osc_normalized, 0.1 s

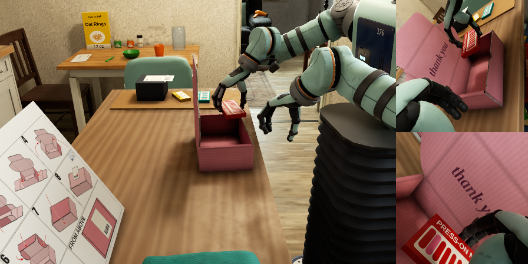R 462 -35 984, -1 -1 -100, 99 14 -1, 51, tips 13 9 105, 18 72 106, 3 73 105. L 388 200 1008, 4 -4 -100, -68 74 -5, 44, tips 13 -11 104, 18 -68 105, 3 -68 105. Base. Camera 608 932 1363, -5 -90 -42, -100 6 -2

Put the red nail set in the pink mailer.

[0.004, 0.075, -0.019, 0.000, 0.000, 0.000, 0.09, 0.000, 0.000, 0.000, 0.000, 0.000, 0.000, 0.000, 0.000, 0.000, 0.001, 0.002, -0.001, 0.000, 0.000, 0.000, -0.10, 0.000, 0.000, 0.000, 0.000, 0.000, 0.000, 0.000, 0.000, 0.000, 0.000, 0.000, 0.000]
